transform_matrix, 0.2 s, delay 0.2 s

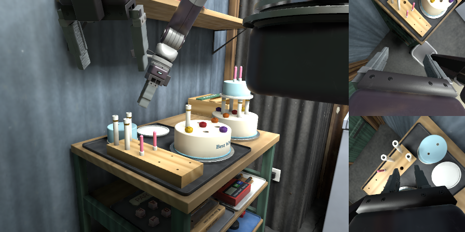R 575 -31 172, 24 36 -90, 82 -57 -1, 40. L 342 236 312, 23 -35 -91, -83 -55 0, 94. Base. Camera -9 472 323, 64 -72 -25, -75 -67 2
right matrix: 0.520 0.821 0.237 0.575 0.737 -0.571 0.361 -0.031 0.431 -0.013 -0.902 0.172; gripper: 0.040
left matrix: 0.501 -0.833 0.235 0.342 -0.755 -0.554 -0.352 0.236 0.423 -0.001 -0.906 0.312; gripper: 0.094
base: 0.000 0.000 0.000

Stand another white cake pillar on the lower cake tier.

right matrix: 0.517 0.820 0.245 0.605 0.735 -0.573 0.364 -0.005 0.439 -0.008 -0.899 0.161
left matrix: 0.501 -0.833 0.233 0.343 -0.755 -0.553 -0.353 0.237 0.423 0.001 -0.906 0.312
